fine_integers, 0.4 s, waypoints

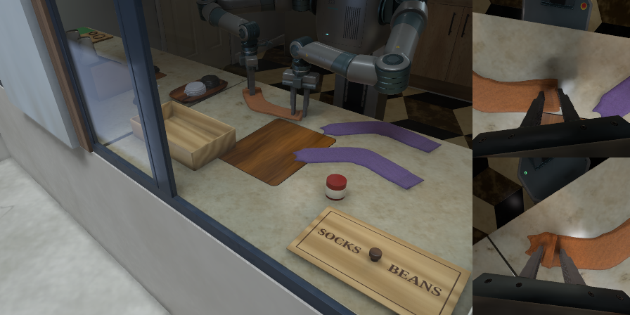R 407 -264 16, 0 -1 -100, 64 77 -1, 43. L 455 29 15, 0 -1 -100, -28 96 -1, 35. Base. Camera 1572 798 726, -58 -59 -56, -68 73 -6
40728,-26366,1635,-10738,-29505,105,4285,45488,2886,1536,4426,-31102,130,3517,0,0,0

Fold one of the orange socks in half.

42062,-24845,1141,-10784,-29537,-66,2338,45924,1263,1071,4402,-31087,-125,1016,0,2,1
